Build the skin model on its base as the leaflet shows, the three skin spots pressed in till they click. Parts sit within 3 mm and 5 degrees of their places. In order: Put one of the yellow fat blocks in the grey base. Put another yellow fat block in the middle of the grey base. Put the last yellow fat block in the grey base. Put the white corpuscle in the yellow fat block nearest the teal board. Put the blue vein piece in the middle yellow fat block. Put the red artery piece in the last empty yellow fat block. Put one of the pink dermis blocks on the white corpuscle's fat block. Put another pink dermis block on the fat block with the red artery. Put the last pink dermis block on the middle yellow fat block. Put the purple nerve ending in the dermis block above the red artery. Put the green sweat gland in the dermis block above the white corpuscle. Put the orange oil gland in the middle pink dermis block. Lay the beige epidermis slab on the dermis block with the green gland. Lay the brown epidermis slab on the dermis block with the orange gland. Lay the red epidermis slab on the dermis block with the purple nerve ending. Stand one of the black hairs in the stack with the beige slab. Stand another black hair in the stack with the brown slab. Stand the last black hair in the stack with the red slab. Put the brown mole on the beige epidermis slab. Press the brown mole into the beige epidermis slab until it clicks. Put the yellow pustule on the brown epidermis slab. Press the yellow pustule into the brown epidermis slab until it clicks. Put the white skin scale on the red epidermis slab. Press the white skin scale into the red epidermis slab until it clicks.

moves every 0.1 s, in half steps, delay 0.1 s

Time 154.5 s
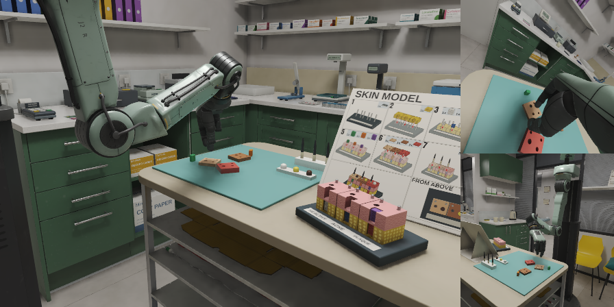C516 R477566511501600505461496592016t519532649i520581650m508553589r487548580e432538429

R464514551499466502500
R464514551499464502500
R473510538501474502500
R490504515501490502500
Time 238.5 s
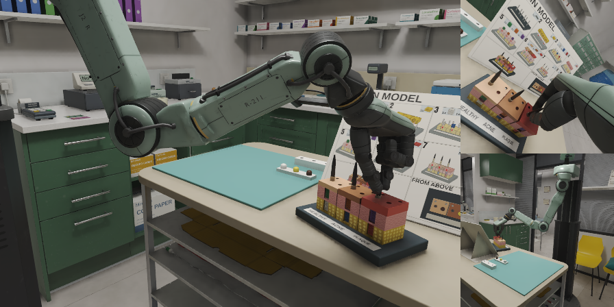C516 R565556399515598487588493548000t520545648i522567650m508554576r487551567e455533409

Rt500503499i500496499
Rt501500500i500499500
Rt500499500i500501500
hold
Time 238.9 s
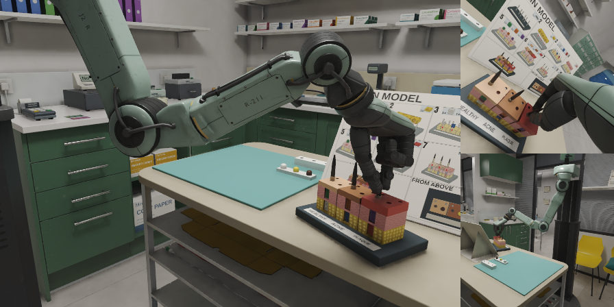C516 R565556399515598487588492548000t520543649i522568651m508554576r487551567e455533409

Rt500499500i500501500
Rt500499500i500501500
Rt500495500i499506500m500500501r500500501
Rt500492500i499509500m500501504r500498506
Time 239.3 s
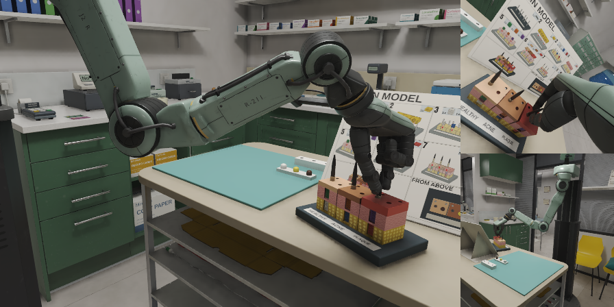C516 R565556399515598487588492548001t520542649i522570650m508555576r487551568e455533409

Rt500489500i499511500m500498508
Rt500491500i499509500m500496507r500499506
Rm499498507r500499506
Rm499500506r500499506
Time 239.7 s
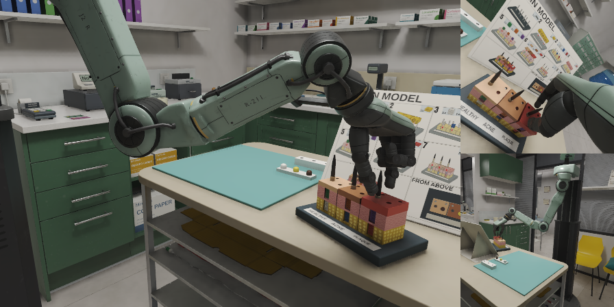C516 R565556399515598487588492548016t519531649i521581650m509552584r487549574e455533409

hold
hold
R500490500
R498472501m500500501
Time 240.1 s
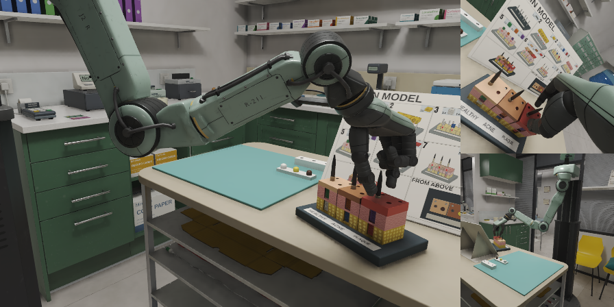C516 R565555399515598487588492548018t519530649i520583650m508552589r487548579e455533409

R498454515
R496442538498496501500
R492448562496494501500
R488466586496492499500
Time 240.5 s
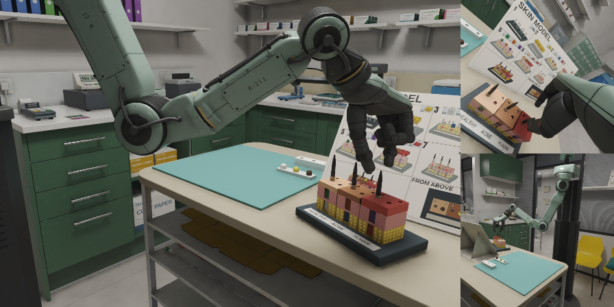C516 R564544407516598486587493550018t519530649i520583650m508552589r487548579e458532411

R486482597496490499500
R485492599496490499500
R485500599496490499500
R485506601496490499500
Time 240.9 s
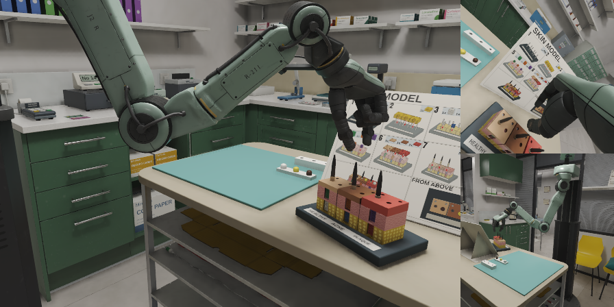C516 R561542429518597483583494556018t519530649i520583650m508552589r487548579e456533418

R487508601495490497500
R487512599495490497500
R485514599496490499500
R485516599495488497500
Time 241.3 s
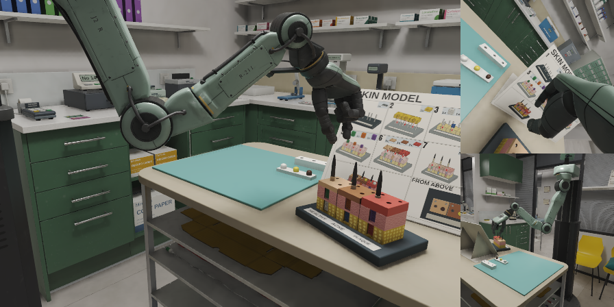C516 R559544448520596481579496561018t519530649i520583650m508552589r487548579e454534423

R484520597497488497500
R486524597497490497500
R486526595497490497500
R486532595497490497500
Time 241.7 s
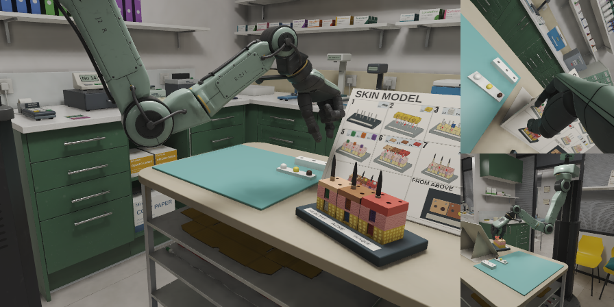C516 R556549470524595479574497568018t519530649i520583650m508552589r487548579e452534430

R489546582498492499500
R491564560498494499500
R493574537499496498500
R497576513
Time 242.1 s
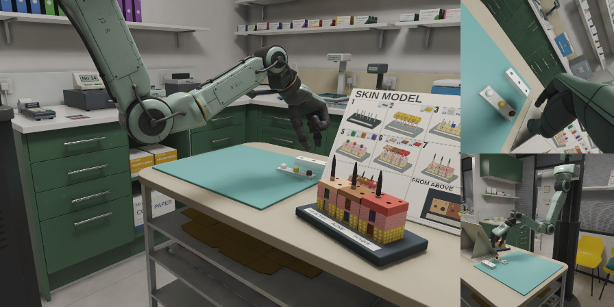C516 R553563487526594477570498572018t519530649i520583650m508552589r487548579e449534435

R500566500
R499550498
R499530498
hold
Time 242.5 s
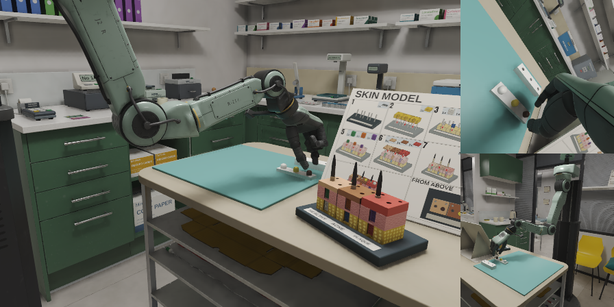C516 R553574487526594478569498572018t519530649i520583650m508552589r487548579e447535434

hold
hold
R499514498t500503500i500495500
R500526500502498499500t500505500i500493500
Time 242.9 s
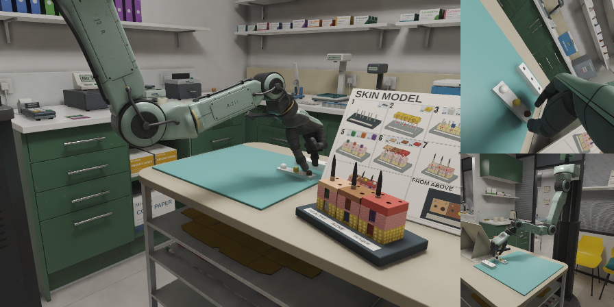C516 R553575487527594478569497572018t519530649i520582650m508552589r487548579e446535433

R500524500
R500516500t500504500i501493500
Rt500504500i501493500
Ri501493500
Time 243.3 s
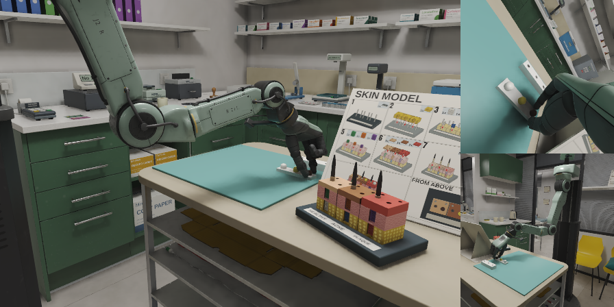C516 R553579487527594479569497572008t520536649i521574651m508552590r487548579e446535433

Rt500504500i501493499
Rt500504500i501493499
Rt500501500i500497499
Rt500504499i501494498m500500499
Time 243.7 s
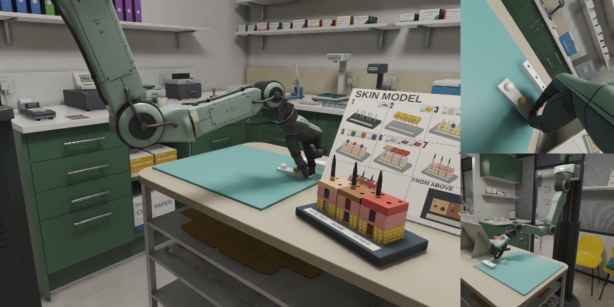C516 R553579487527594479569496572004t520538649i521570651m508552590r487548579e446535433

Rt501508498i502490497m500500496r500500497
Rt501510497i502488496r500500496
R499498498m500500496
R498492499t501510497i502488496m500500496r500500497
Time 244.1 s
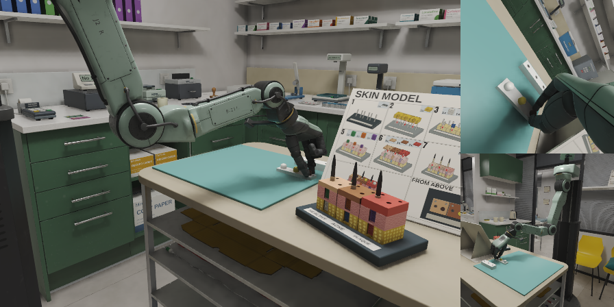C516 R553579487527594479569497572003t520539648i522569651m508552586r487548576e446535433

R500484500r500500497
R500480500m500500496r500500497
R500484500m500500496r500501497
R500494500r500501497
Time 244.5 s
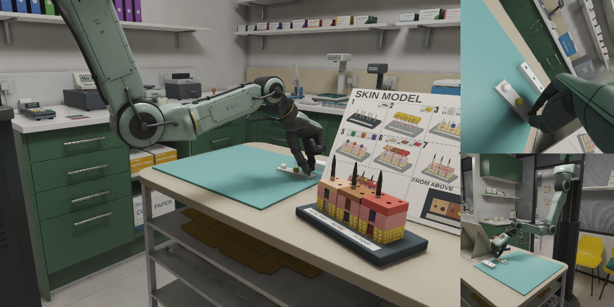C516 R553576487527594479569497572003t520539648i522569650m508553581r487549572e446535433

Rm500500496r500501497
hold
R500496500m500501497r500501498
R500480500
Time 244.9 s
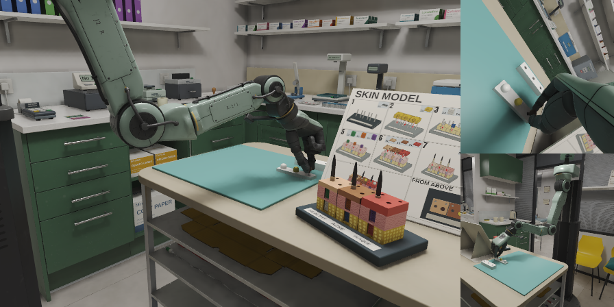C516 R553575487527594479569497572003t520539648i522569650m508553577r487550569e446535433

R501460496498502501500
R501442473r499501499
R501432448
R501436425
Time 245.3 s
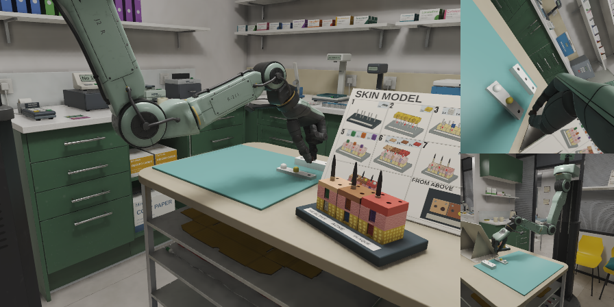C516 R553563481527594478569497572003t520539648i522569650m508554576r486551568e447535432

R500442413501502502500
R501448409
R502452406500504500500
R502456404498508501500
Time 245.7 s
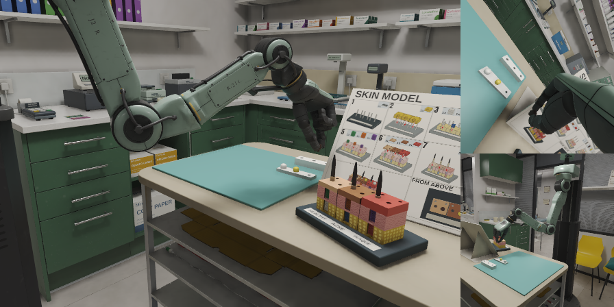C516 R553551462527594479570496571003t520539648i522569650m508554576r486551568e447536427

R502460404499510502500
R501462402500514500500
R500464401500518500500
R502470400498524501500
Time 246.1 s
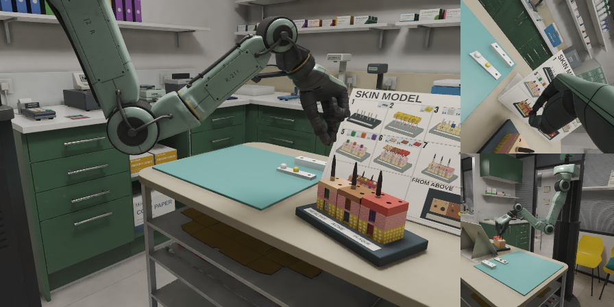C516 R553543440525594477577496564003t520539648i522569650m508554576r486551568e448536422

R503480402498528501500
R502508415500526500500
R501538435500522500500
R499562465498514501500
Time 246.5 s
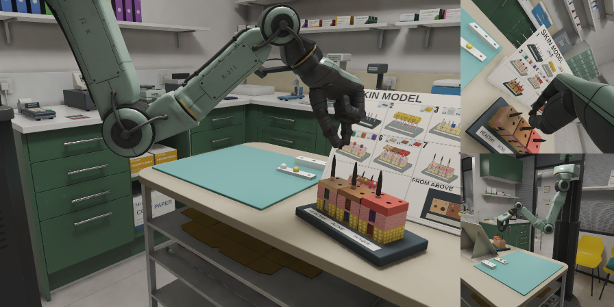C516 R554544422520594473588495548003t520539648i522569650m508554576r486551568e446536418

R499572490498506499500t502511497
R500564500
R498544501
R500522500
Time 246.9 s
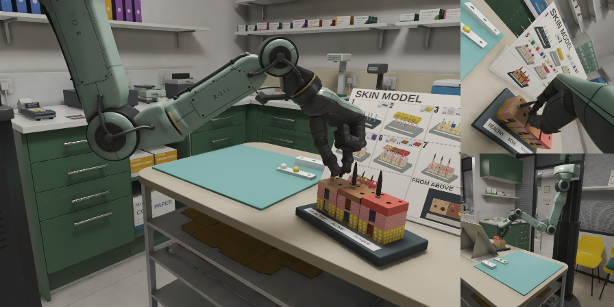C516 R554556420519594472589496546003t520539648i522569650m508554576r486551568e440537418

hold
hold
hold
R501500502496500507500
R503500503493500514500
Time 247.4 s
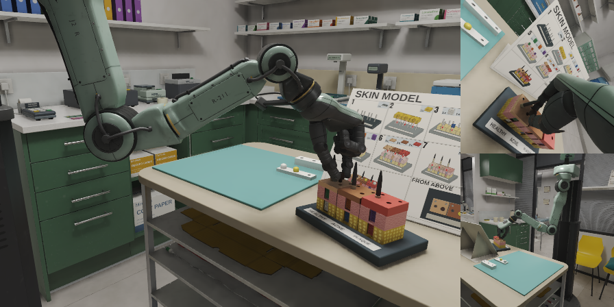C516 R554558420519594471589496546003t520539648i522569650m508554576r486551568e440537419

R505504503
R502506501
R500508500
R498506501
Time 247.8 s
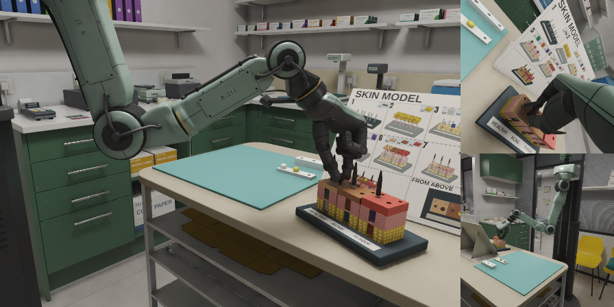C516 R554559421514594469589502546003t520539648i522569650m508554576r486551568e443537419

R498506501
R500506500
R500506500
hold
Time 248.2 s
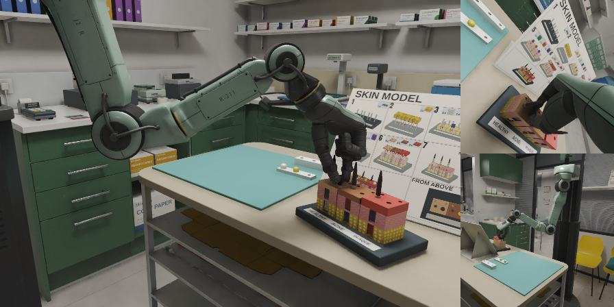C516 R554560421514594469589502546003t520539648i522569650m508554576r486551568e442537419

hold
Rt502508498i501492498
Rt500503499i500497499
Rt500499500i500501500
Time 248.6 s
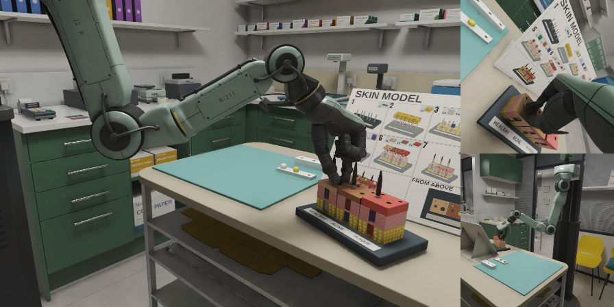C516 R554560421514594469589502546003t520539648i522569650m508554576r486551568e442537419

hold
Rt500499500i500501500
Ri500501500
Rt500497500i500504500
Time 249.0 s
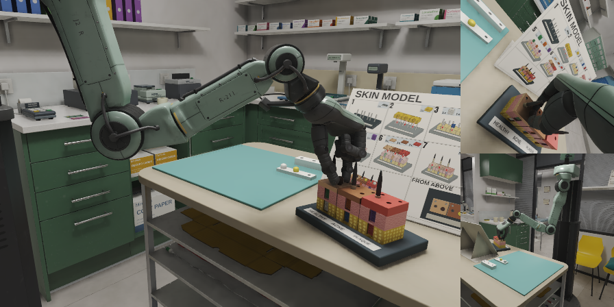C516 R554560421514594469589502546006t520536649i522570650m508554576r486551568e442537419

Rt500496500i499506500
Ri499506500
Rt500499500i499505500
Rt500501500i500503500
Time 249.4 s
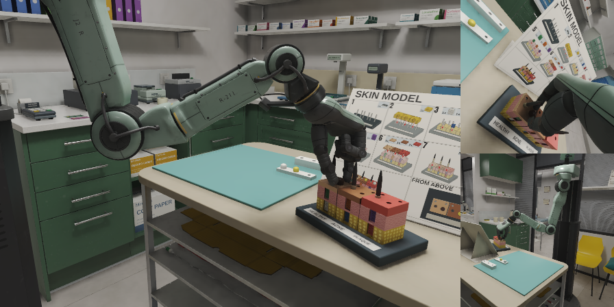C516 R554560421514594469589502546012t520533649i522574650m508554576r486551568e442537419

R502492499t500503500
R500486500
R498484501i500501500m500500502r500499504
R496486499501502498500i499500500m500499508r500499506
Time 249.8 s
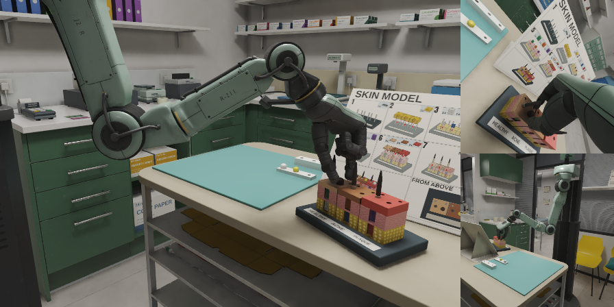C516 R554559421514594469589502546011t520535649i522577650m508554576r486551568e443537419

Rm500500507r501499506
Rm500500504r501499506
R500500500m500498505r501499506
Rm500499506r500499505
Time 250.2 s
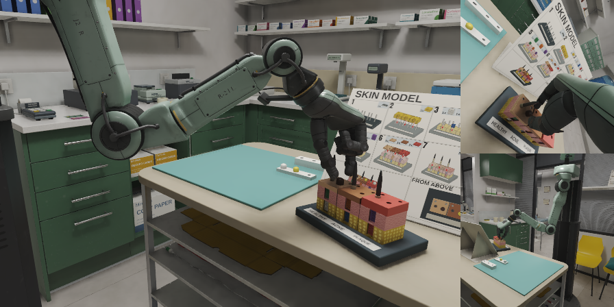C516 R553557420515594469589501545010t520536649i521577650m508553583r487550575e442537419

R500500500499500498500t500502500i500498500m500500506r500499503
Rt500505500i501495500
hold
Rt500505500i501495500
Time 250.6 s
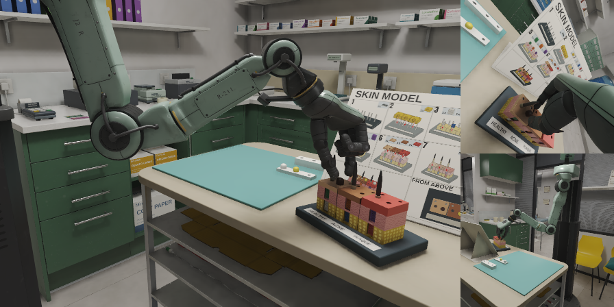C516 R553557420515594469589500545006t520538649i521574650m508552589r487548580e442537419

Rt499504500i500495500
Rt499504500i500495500
Rt499504500i500495500
Rt500505500i500495500
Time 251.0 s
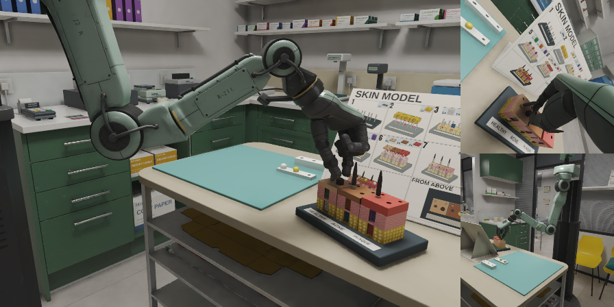C516 R554557420515594469589500545000t519543649i522568650m508553589r487548580e442537419

Rt501505500i501495500
Rt500505500
Rt501504498i501494498
R500504500t502516494i503483494m500500497r500500498
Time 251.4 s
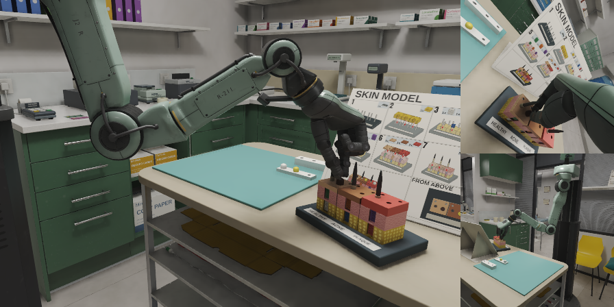C516 R554557420515594469589500545000t519548649i522564651m508553589r487548580e442537419

R500512500t502521492i504478491m500500496r500500496
R500518500t501512496i502487496
R500524500t501513496i502487495m500500496r500500496
R500532500t503519493i504481492m500500496r500500497
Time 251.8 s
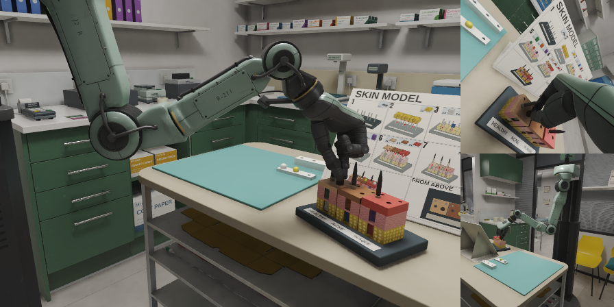C516 R554558421516594469589499545000t519549648i522562650m508553585r487548576e441537419

R498536499t502514495i502486495r500500497
R498536499t502509497i501492497m500500497r500501498
Rt502507498i501494498m500500501r500501500
Rm500500502r500501502
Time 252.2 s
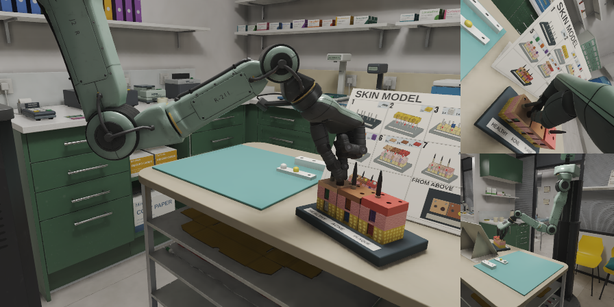C516 R554559421518594469589498545000t518547649i523560650m508553581r487549573e440537419

Rt502505499i500501500m500500504r500500503
Rt502506499i500500501m500500504r500499504
Rm500500504
R497534497
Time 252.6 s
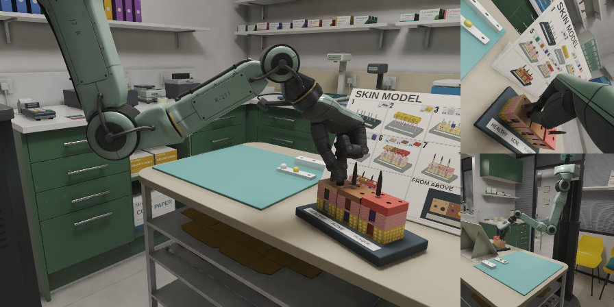C516 R554559421517594469589498545000t517547649i523561650m508552586r487549576e440537419

R497522497t502500500i499503501r500500502
R499510498t502489500i498513501m500500502r500500502
R501496498t502482500i497521501m500500502r500500502
R499482498t502482500i497524501
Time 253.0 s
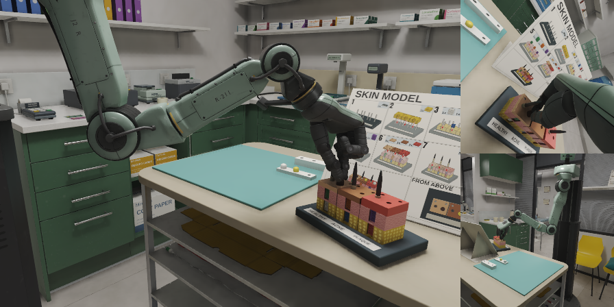C516 R554559421516594469589500545000t518544649i522567651m508552588r487548579e441537419

R500464500i499512499
R499454504t500496500i500502499
R495446522500498500500
R495446545500494500500
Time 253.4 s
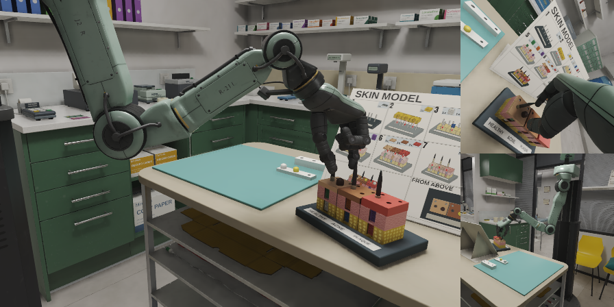C516 R553551421516594469589500545020t520529649i520584650m508553589r487548579e445536419

R494466572500492500500
R489492592502490499500
R486510597502486499500
R486520597502486499500
